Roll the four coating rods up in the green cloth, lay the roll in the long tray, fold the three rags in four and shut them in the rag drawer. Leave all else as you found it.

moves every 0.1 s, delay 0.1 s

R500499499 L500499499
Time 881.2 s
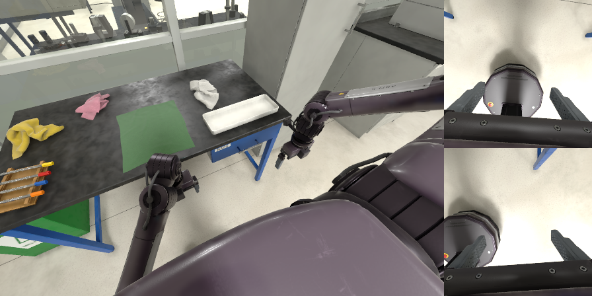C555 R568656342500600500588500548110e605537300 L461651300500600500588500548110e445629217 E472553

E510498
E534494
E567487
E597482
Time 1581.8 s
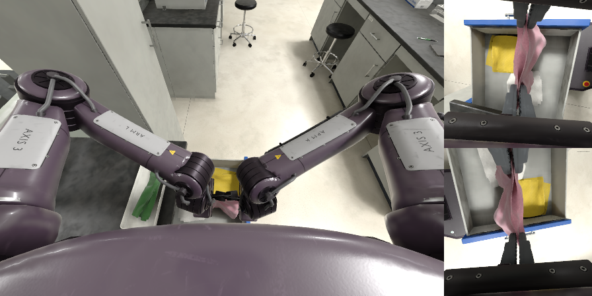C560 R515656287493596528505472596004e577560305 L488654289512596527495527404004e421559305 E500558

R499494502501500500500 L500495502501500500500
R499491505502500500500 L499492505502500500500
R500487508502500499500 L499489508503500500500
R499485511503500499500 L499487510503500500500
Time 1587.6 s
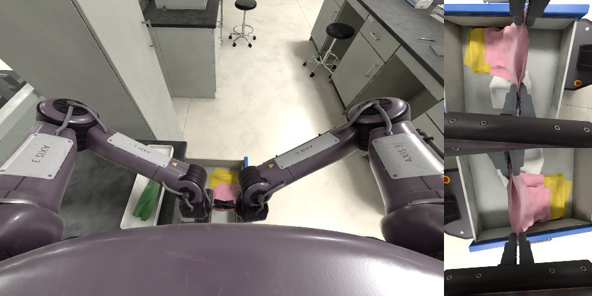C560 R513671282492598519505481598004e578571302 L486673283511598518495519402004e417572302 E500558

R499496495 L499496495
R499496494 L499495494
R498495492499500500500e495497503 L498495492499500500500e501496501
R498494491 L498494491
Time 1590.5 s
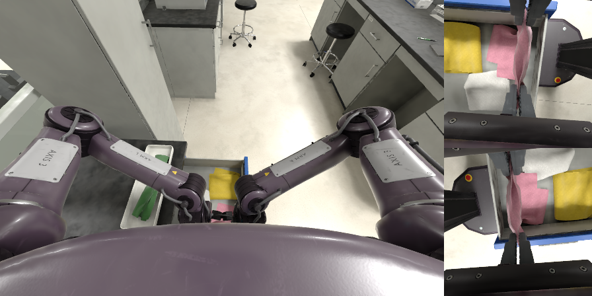C560 R512676269493600504504496600004e576577301 L485678270510599503495504400004e417576301 E500558

R501515492494500499500e500505498 L502514492494500501500
R502515492494500499500e499505498 L502515492494500501500
R502515493494500499500 L501515493494500501500
R502514494494500499500 L501514493494500500500
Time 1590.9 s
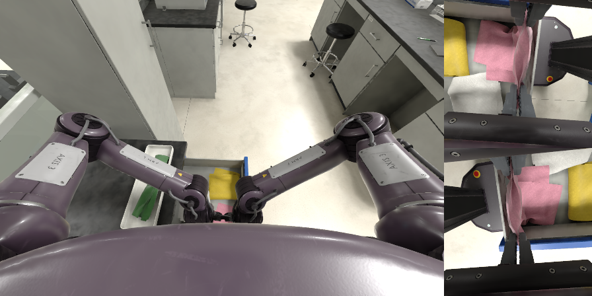C560 R513683265495600495504505600004e576580300 L486684267509599494495494400004e420580300 E500558

R501514496494500499500 L502514496494500500500
R501515499495500499500 L501514499495500501500
R501515502495500500500 L501514501495500501500
R501514504495500500500 L501514503495500500500
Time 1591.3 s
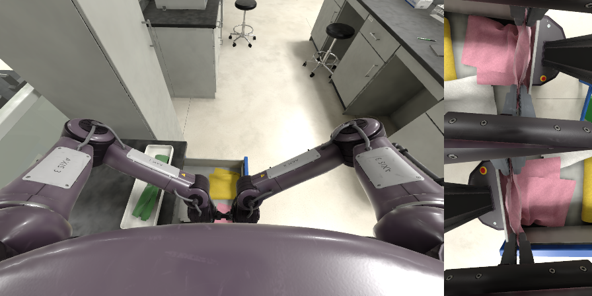C560 R513690265497599486505514599004e576583299 L486691266508599486495486401004e421583299 E500558

R501514505495500500500 L501514504495500500500
R500514505495500500500 L500514505495500500500
R500514506496500499500 L500513506495500500500
R500513507497500499500 L501512506
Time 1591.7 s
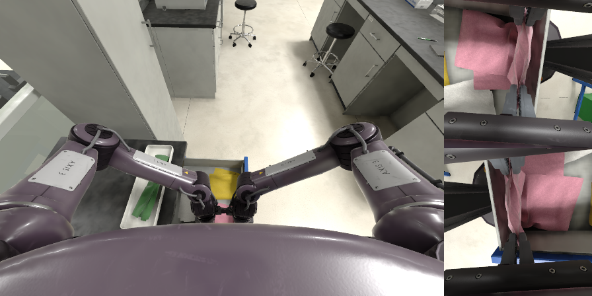C560 R514696267497598478505522597004e575585298 L486698268508597478495478403004e422586298 E500558

R501513507e493502501 L501512507499500501500
R501513508 L500512508
R501512509500500499500 L500512509
R501512509 L501512509e509502501
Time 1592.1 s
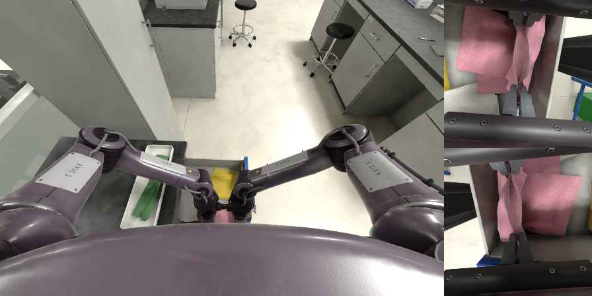C560 R514703271498597476505524597004e572587298 L487703272507597476495476403004e425589297 E500558

R501512510 L500512509500500501500e510503501
R501512510501499500500 L500511510501500501500e505508496
R501512510503499500500e497509496 L501511510504500501500e500512493
R500513510506500499500e501512492 L500512510506500501500
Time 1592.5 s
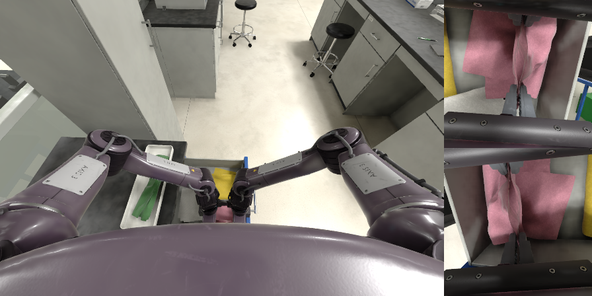C560 R514708276499597477504523597004e569589297 L487709276506597477496477403004e427591296 E500558

R501513510507501499500e500511493 L500512509507500501500
R501512510507500500500 L501511509507500500500
R501511508508500500500 L500510508507500500500
R500509507508500500500 L500509507508500500500
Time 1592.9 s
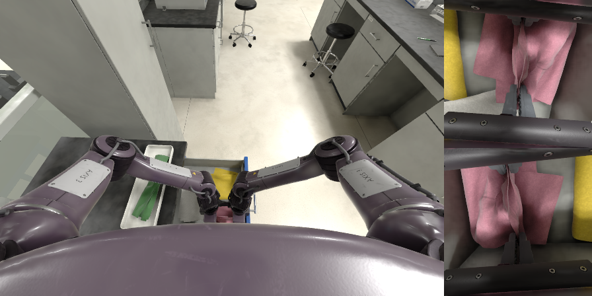C560 R514714280499599487505513599004e569594294 L487714281505599487496487401004e429594295 E500558

R500506504506500500500 L500506504506500500500
R500503501504500500500e501505497 L500503501504500500500
Re502504497
L500500500
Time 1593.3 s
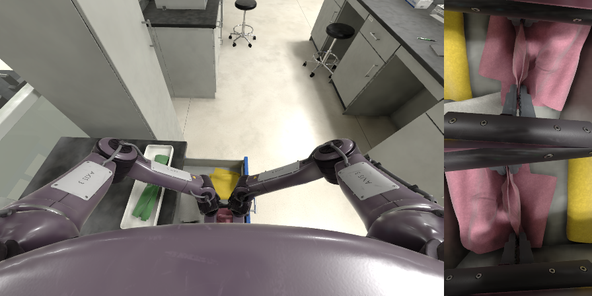C560 R514717282499600495505505600004e570595293 L487717282505600494496495400004e430596294 E500558

R500499500
hold
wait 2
R500500500
hold
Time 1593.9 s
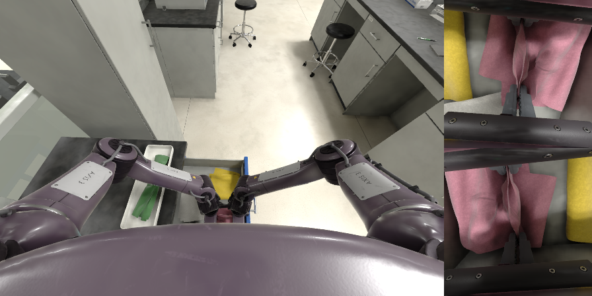C560 R515717282499600495505505600004e570596293 L487717283505600494496495400004e430596294 E500558

L499500500
hold
hold
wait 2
R500501500500500499506 L501501500500500500510
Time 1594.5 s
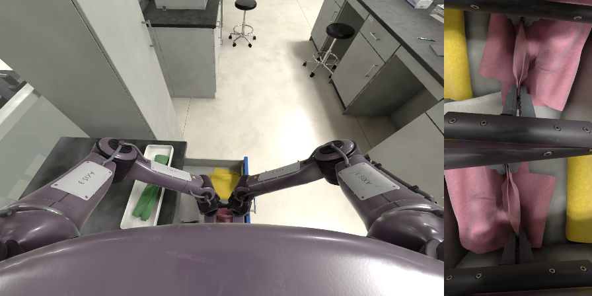C560 R515717282499600495505505600004e570596293 L487717283505600494496495400004e429596294 E500558

R499502500500500499520 L501502500500501499520e498504497
R499502502 L500502501e497505496
R500501503500500500534 L499502503501500500534
R500500505501500500500 L501500504
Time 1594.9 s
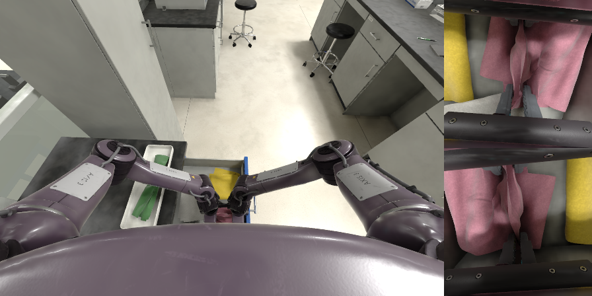C560 R514718283500600495505505600015e569596293 L487718284505600495495495400024e429597293 E500558

R500499507502500500530 L501499506502500500521
R500499507502500500500 L500499507503500500500
R500500507503500500505 L500500507502500500504
R500500507503500500500 L500500506502500500500
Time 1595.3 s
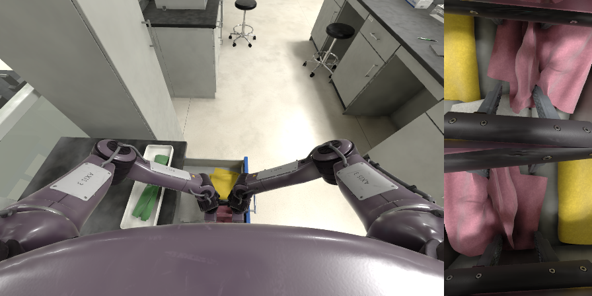C560 R514718286500600497505503600056e569596293 L487718287505600498495498400056e429597293 E500558

R500499505502500500500 L500499505502500500500
R500499503 L500499503
R500499502 L500500502501500500500
hold
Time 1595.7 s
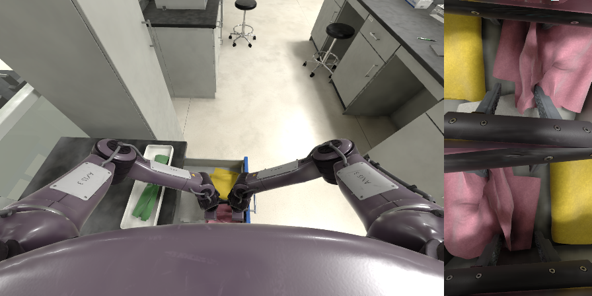C560 R514718289500600500505500600056e569596293 L488718289505600500495500400055e429596293 E500558

hold
hold
R500500499501500500500
R500500500502500500497 L500499500501500500500
R500500500503500500500 L500499501503500500500
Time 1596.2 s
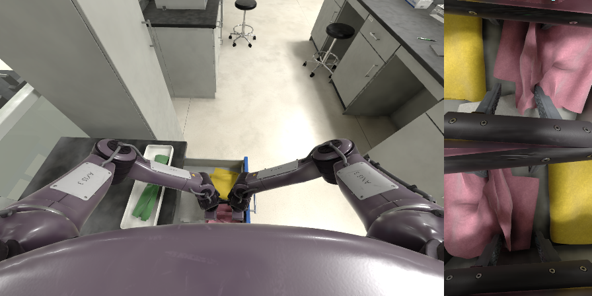C560 R514718289500600501505499600056e569596293 L488718289505600500495500400055e429596293 E500558

R500500501504500500500 L499499502504500499495
R500500503505500500500 L499499504505500499500
R501499505506500499500e502502498 L499499506506500500493
R501499507506500499494e502502498 L498499507506500500500
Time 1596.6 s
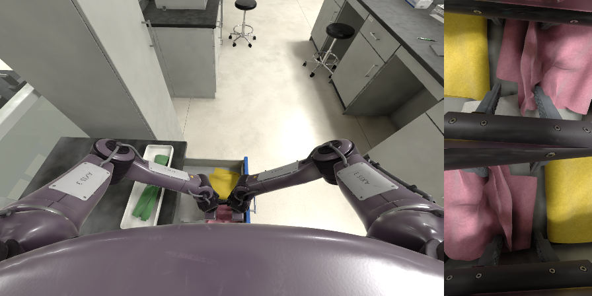C560 R514718290500600507505493600053e569596293 L488717291506600507495507400055e428596293 E500558

R500499507505500500492 L498499508505500500500
R500499506504500500500 L499499508504500500496
R500499505503500500500 L499499508504500500494
R500499505503500500500 L499499507
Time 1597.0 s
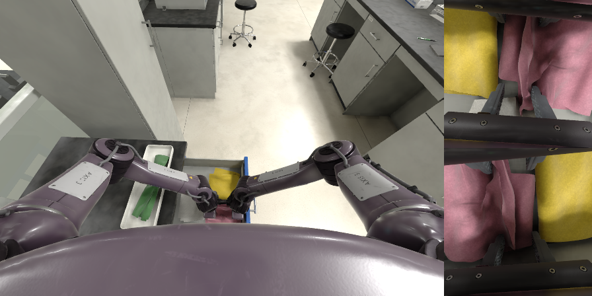C560 R514717294501599514505486599045e570596293 L487717295506599515495515401043e427596293 E500558

R501499504503500500497 L499499505502500500500
R501499502 L499500504502500500500
R501500501501500500500 L499500502
R500500500
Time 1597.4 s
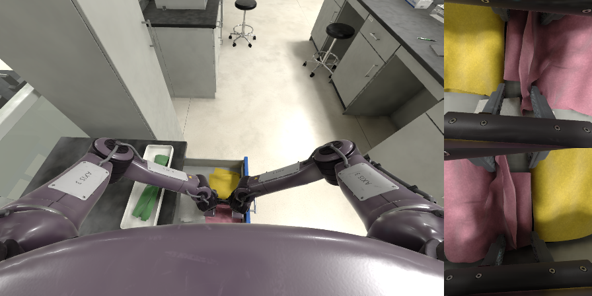C560 R515717295501599517505483598042e570596293 L486717297506598517495517402043e427595293 E500558

hold
hold
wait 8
R500496499 L500497499
R500493499 L500493499
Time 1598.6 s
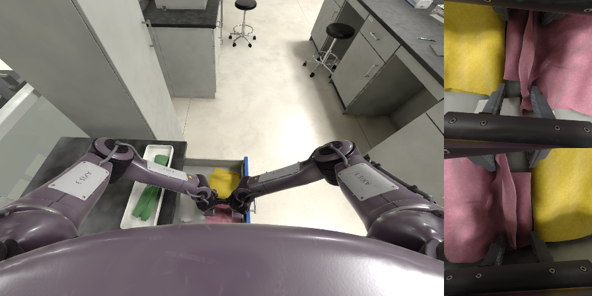C560 R515717295501598517505483598042e570596293 L486717297506598517495517402043e427595293 E500558

R500488498 L500488498
R500484497 L500483496
R500480495499500500500 L500479495499500499500
R500478493497500500500 L498478494497500500500
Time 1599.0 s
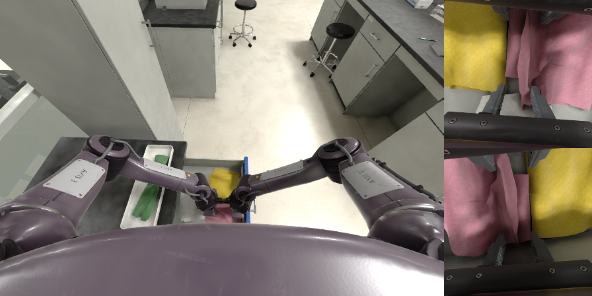C560 R515712294501598517505483598042e573593294 L486711296506598516495517402043e423592295 E500558

R500478493496500501500e508488505 L497478492496500500500
R501478492496500501500 L496478492496500500500
R502478491495500501500 L494478490495500500500
R502479490495500501500 L492478489495500500500
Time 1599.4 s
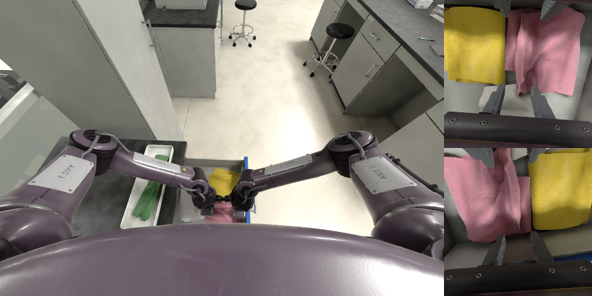C560 R515703292500599512505488599042e576589295 L485702293507599511495512401043e420588295 E500558

R501479490495500501500 L490480487495500500500
R502480488495500501500 L489480487496500500500
R502482489496500501500 L489482487496500500500
R502485491497500501500 L491486488496500500500
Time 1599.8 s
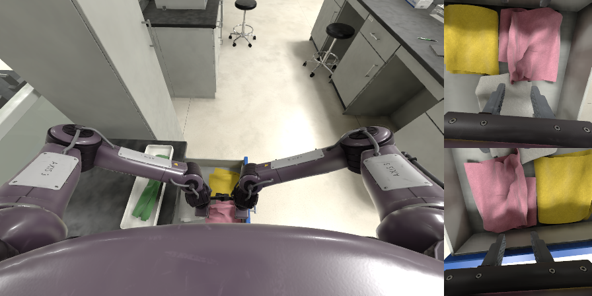C560 R516693287498600505505495600042e581585295 L481693288507600504495505400043e413584295 E500558

R501489493497500500500 L493490492
R501494495498500500500e500495503 L495494495498500500500e496494501
R500497498 L498497497
R500499499
